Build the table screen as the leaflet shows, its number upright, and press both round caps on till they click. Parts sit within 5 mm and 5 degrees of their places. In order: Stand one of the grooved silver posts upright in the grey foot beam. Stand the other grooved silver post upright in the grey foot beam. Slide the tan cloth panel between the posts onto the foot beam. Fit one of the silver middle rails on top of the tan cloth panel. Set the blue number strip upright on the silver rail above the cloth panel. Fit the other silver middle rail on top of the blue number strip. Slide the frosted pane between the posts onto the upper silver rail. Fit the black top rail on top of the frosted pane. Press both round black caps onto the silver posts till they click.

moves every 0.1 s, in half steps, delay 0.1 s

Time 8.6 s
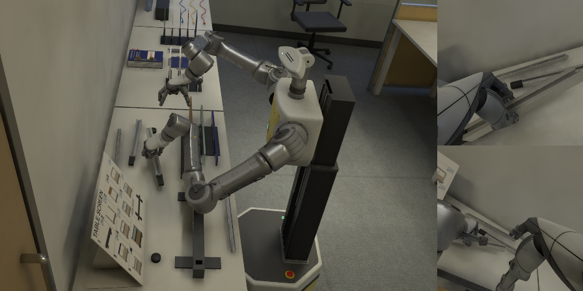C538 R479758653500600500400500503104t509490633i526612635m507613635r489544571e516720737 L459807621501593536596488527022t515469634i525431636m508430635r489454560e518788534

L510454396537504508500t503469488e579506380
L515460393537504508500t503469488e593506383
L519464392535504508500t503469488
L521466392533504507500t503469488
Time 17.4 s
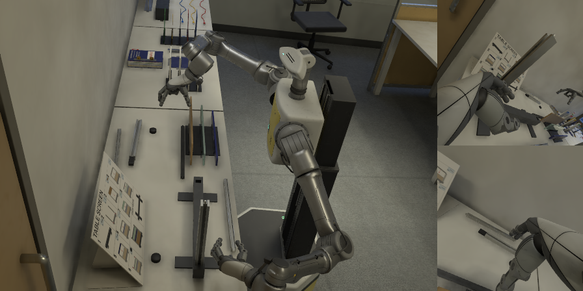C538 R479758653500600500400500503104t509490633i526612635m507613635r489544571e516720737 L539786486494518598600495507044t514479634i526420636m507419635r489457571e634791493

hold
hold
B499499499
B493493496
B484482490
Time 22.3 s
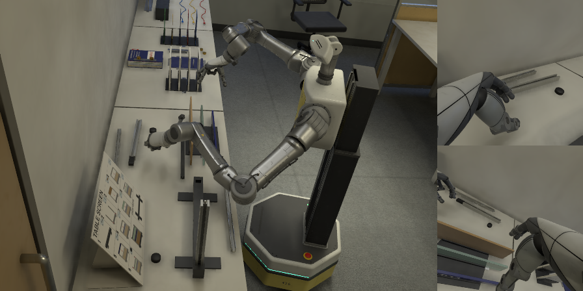C538 R519758705500600500401500517104t509490633i526612635m507613635r489544571e568720784 L461800635505587548600495500044t514479634i526420636m507419635r489457571e550783556

L428512589472498502500
L428514589472498504500
L426516589472498504500
L426520587470498504500
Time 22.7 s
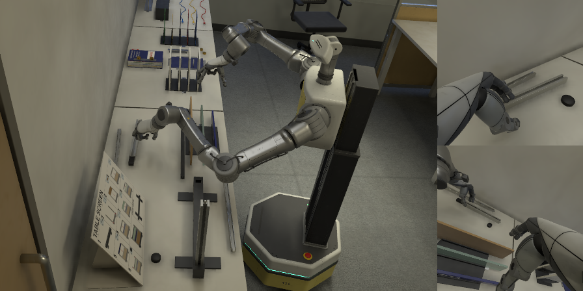C538 R519758706500600500401500517104t509490633i526612635m507613635r489544571e568720784 L444804653504595530600495501044t514479634i526420636m507419635r489457571e535776582

L432524584468498504500
L449528567468498504500
L467530546474498504500
L485530521484498505500
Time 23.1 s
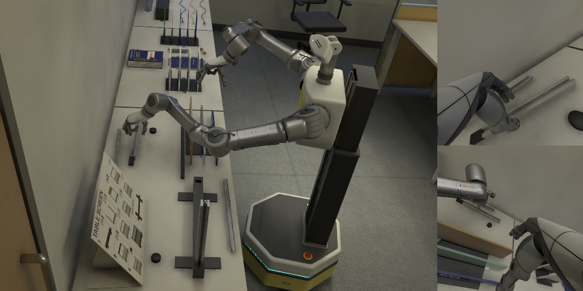C538 R519758706500600500401500517104t509490633i526612635m507613635r489544571e568720784 L432811666503600509600497503044t514479634i526420636m507419635r489457571e528768609

L498528504
L502516498
hold
hold
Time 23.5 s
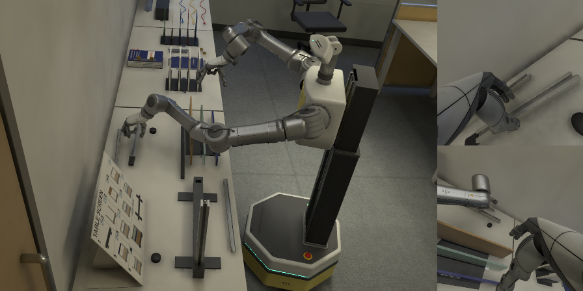C538 R519758706500600500401500517104t509490633i526612635m507613635r489544571e568720784 L431815667501600506600498504044t514479634i526420636m507419635r489457571e529769612

hold
hold
L502498498
L502498496
L504498496
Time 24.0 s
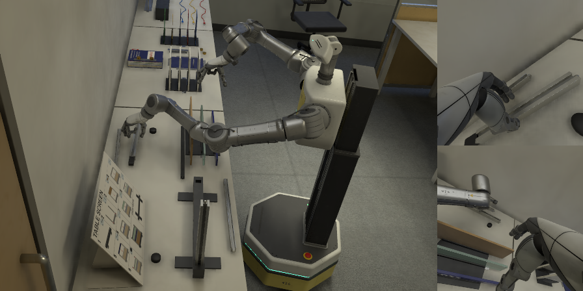C538 R519758706500600500401500517104t509490633i526612635m507613635r489544571e568720784 L431815667501600506600498504044t514479634i526420636m507419635r489457571e529769612

hold
hold
hold
L502514498
L502530498t500498500i500503500m499502500
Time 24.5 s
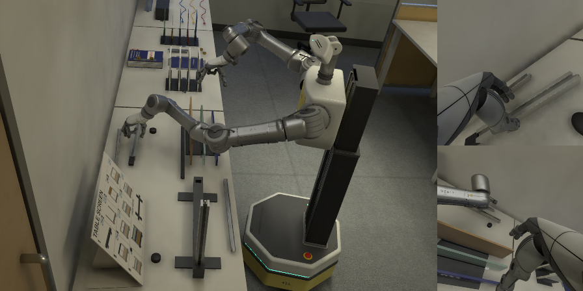C538 R519758706500600500401500517104t509490633i526612635m507613635r489544571e568720784 L431815666501600506600499504044t514479634i526420636m507419635r489457571e529770612

L502536498t501494500i500506500m499506500
L502532498t501491500i500509500m500509500
L502520498t502490500i500510500m500510500
Lt502489500i500511500m500510500
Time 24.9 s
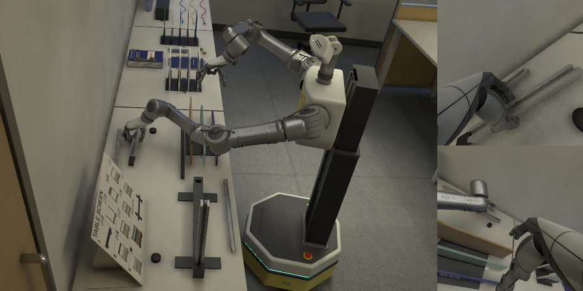C538 R519758706500600500401500517104t509490633i526612635m507613635r489544571e568720784 L431823666502600506600498504029t515472634i526427636m507426636r489457571e530773614

L504500498t501495500i500502499m500511499
Lt501490497i499507498m500505498r500499499
Lt502477492i498511496m499508495r500500497
Lt504468487i497516495m499513493
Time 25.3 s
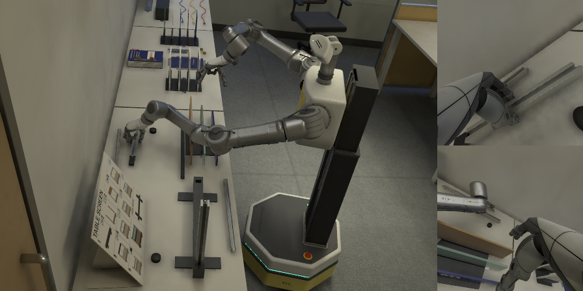C538 R519758706500600500401500517104t509490633i526612635m507613635r489544571e568720784 L431823666501600506600499504023t515471635i526431636m507431636r489456570e530773613

Lt503469488r500500497
Lt503468488i498518494m499515494r500500497
Lt503469488r500500497
Lt503468488r500499497
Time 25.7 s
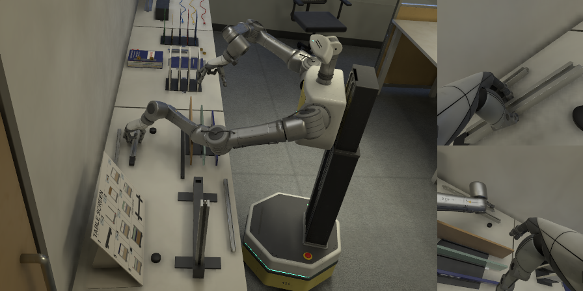C538 R519758706500600500401500517104t509490633i526612635m507613635r489544571e568720784 L431823666501600506600499504022t515469634i526431636m506431635r489457566e530773613

L502496498t503468488i497517494r500499497
L502480498t503468488r500499497
L504462498502500498500t503468488r500499497
L509446493510500501500t503468487e492482471
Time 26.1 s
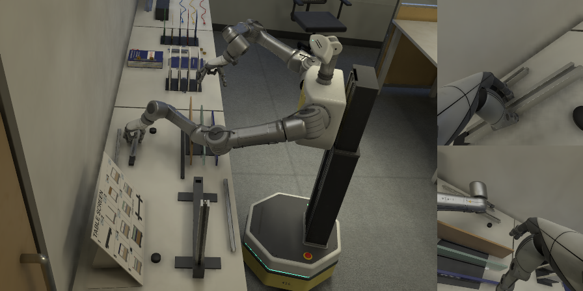C538 R519758706500600500401500517104t509490633i526612635m507613635r489544571e568720784 L431821666502600506600498504022t515469634i526431636m506431635r489455562e530772612

L517438481518500501500t503468487r500499499
L533434462528500500500t503468488r500498499
L548432445536500500500t503469488
L561436432540500501500t503469488
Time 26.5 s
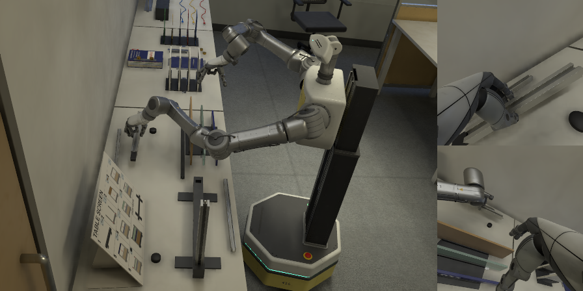C538 R519758706500600500401500517104t509490633i526612635m507613635r489544571e568720784 L436809662501598521600498504022t515469634i526431636m506431635r489453560e532774593

L569440425540500501500t503469488
L571444423538500501500t503469488
L574448421538500501500t503468488e562526388
L576452421538500501500t503468488
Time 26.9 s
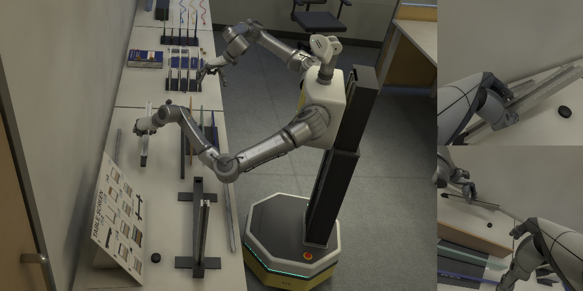C538 R519758706500600500401500517104t509490633i526612635m507613635r489544571e568720784 L450796647499588548600499504022t515469634i526431636m506431635r489453560e544782566

L576454421538500499500t503469488
L575454423536502498500t503469488
L575456423536502500500t502469488
L577456423536500500500t502469488
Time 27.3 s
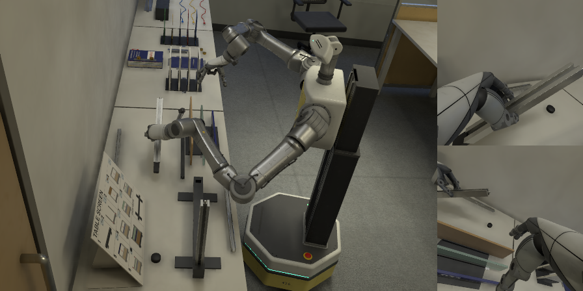C538 R519758705500600500401500517104t509490633i526612635m507613635r489544571e568720784 L466786631498572570600499504022t515469634i526431636m506431635r489453560e562787546

L577458423536500500500t502468488
L577458425536502500500t502468488
L577458425538502501500t502469488
L577458425538500501500t502469488
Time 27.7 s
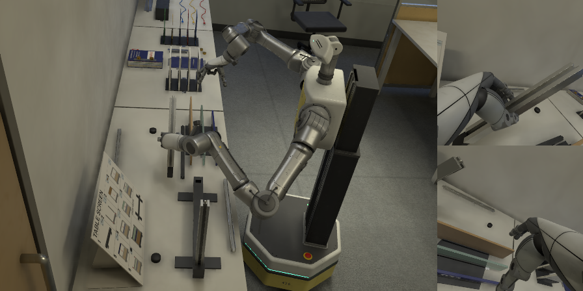C538 R519758705500600500401500517104t509490633i526612635m507613635r489544571e568720784 L482776615497551586600499504022t515469634i526431636m506431635r489453560e584790532

L577458425536500500500t502469488
L577460427538502503500t502468488
L577462429540502503500t502469488e590538496
L571464435540500501500t502469488e579548511
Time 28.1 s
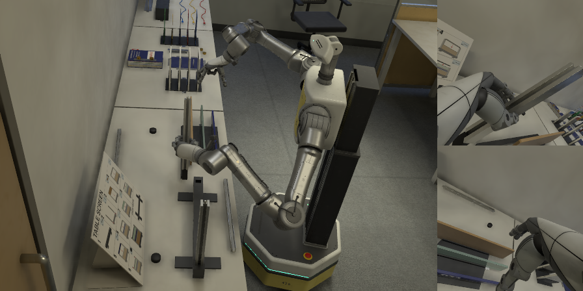C538 R519758705500600500401500517104t509490633i526612635m507613635r489544571e568720784 L498767600496525597600500504022t515469634i526431636m506431635r489453560e605795527

L562470442538500501500t502469488
L547484459534502502500t502469488
L530496476528502502500t502468488
L515514489516500501500t502468488
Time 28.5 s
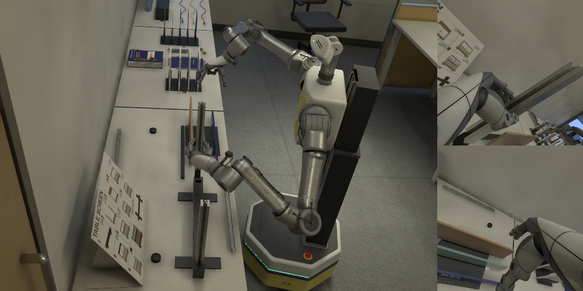C538 R519758705500600500401500517104t509490633i526612635m507613635r489544571e568720784 L510762589496499600600500504022t515469634i526431636m506431635r489453560e617805532

L504526496506500500500t502468488
L502518500t502469488
Lt502469488
Lt501468488
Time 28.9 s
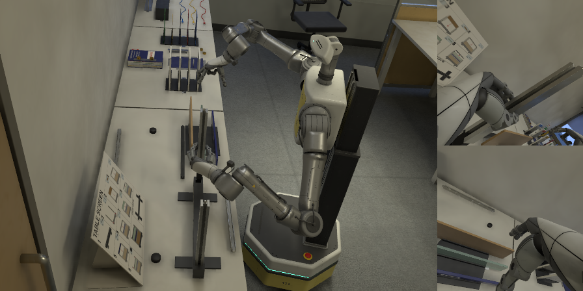C538 R519758705500600500401500517104t509490633i526612635m507613635r489544571e568720784 L511765588496494600600500504022t515469634i526431636m506431635r489453560e619808535

Lt501468488
Lt501468488
Lt501468488
L502498504t501468488
Lt501468488
L502496504t501468488
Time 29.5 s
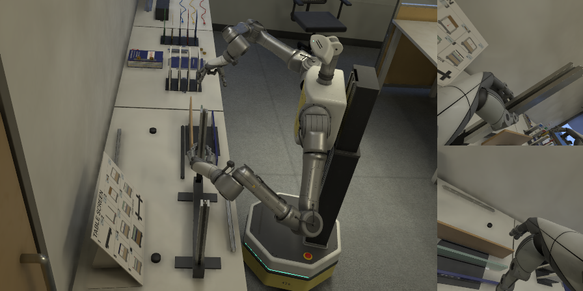C538 R519758705500600500401500517104t509490633i526612635m507613635r489544571e568720784 L511765588496494600600500504022t515469634i526431636m506431635r489453560e618808535

Lt501468488
Lt501468488
Lt501468488
L504500502t501468488m500515493
L502508504t501469488
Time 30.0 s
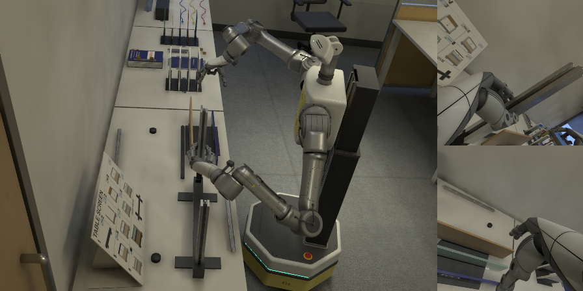C538 R519758705500600500401500517104t509490633i526612635m507613635r489544571e568720784 L511766588496494600600500504022t515469634i526431636m506431635r489453560e618808535

L502514504t501469488
L502516504t501469488m500514494
L502516504t501468488
L502516502t501468488
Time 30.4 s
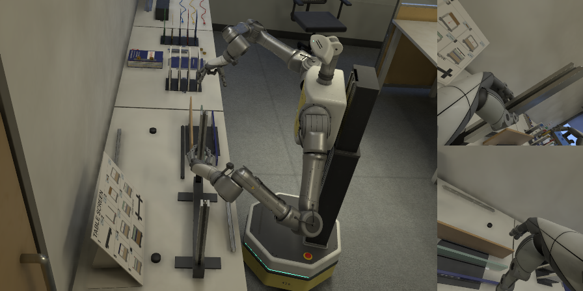C538 R519758705500600500401500517104t509490633i526612635m507613635r489544571e568720784 L510769589496494600600500504022t515469634i526431636m507431635r489453560e619810537

L502520500t501469488
L502524500t501469488
L502538500500500498500t501469488
L500552498t503469488m498515493
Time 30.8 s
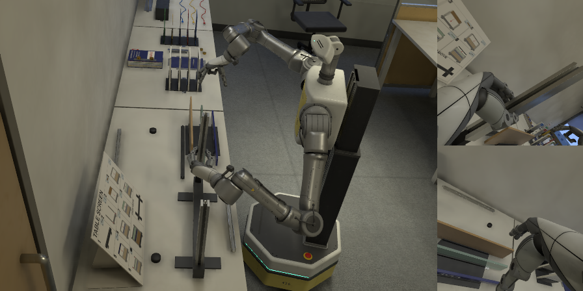C538 R520757706500600500401500517104t509490633i526612635m507613635r489544571e568720784 L511773589496494600600500504022t515469634i526431636m508431635r489453560e620812539

L498552498500500500500t503469488
L500544498500500500500t503469488
L500532498t503468488
Lt503468488
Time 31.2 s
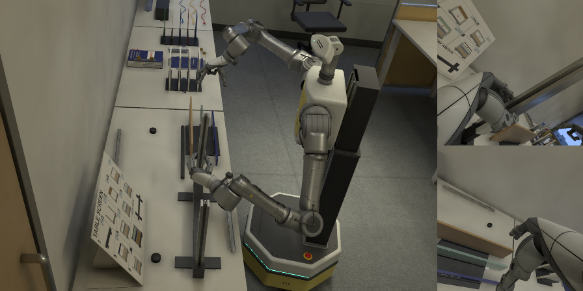C538 R519758706500600500401500517104t509490633i526612635m507613635r489544571e568720784 L511780589496492600600501504022t515469634i526431636m508431635r489453560e622815542

Lt503469488
Lt503469488
Lt503469488
L500504498t503468488
L500486498t503468488
L500474500t503468488
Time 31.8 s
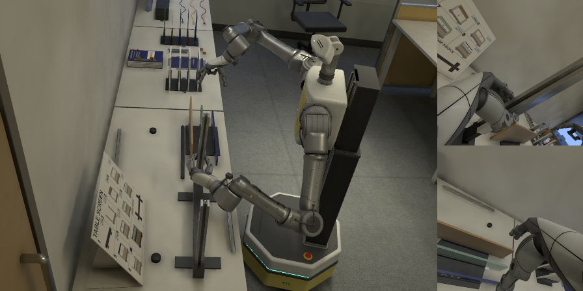C538 R519758706500600500401500517104t509490633i526612635m507613635r489544571e568720784 L511779589496493600600500504022t515469634i526431636m507431635r489453560e621814541

L504470502t503468488
L506478502t503468488
Lt503468488m499515494
Lt503468488
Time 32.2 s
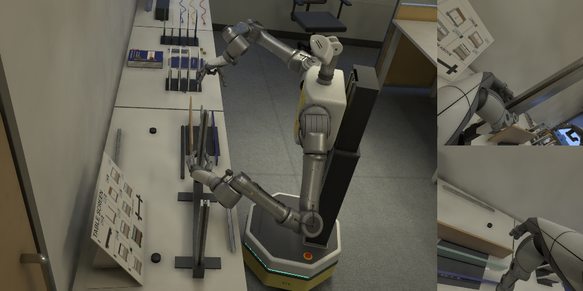C538 R519758705500600500401500517104t509490633i526612635m507613635r489544571e568720784 L511775588496493600600500504022t515469634i526431636m507431635r489453560e621813539

Lt503468488
Lt503468488
Lt503468488
Lt503468488
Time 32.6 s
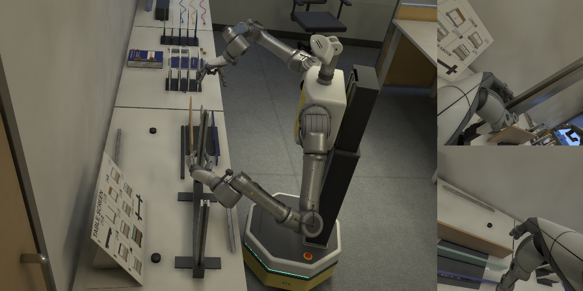C538 R519758705500600500401500517104t509490633i526612635m507613635r489544571e568720784 L511775588496493600600500504022t515469634i526431636m507431635r489453560e621813539

Lt503468488
L502498502502498498500t503468488
L502504502502496496500t503468488
L504508502t503468488
L504508504t503468488
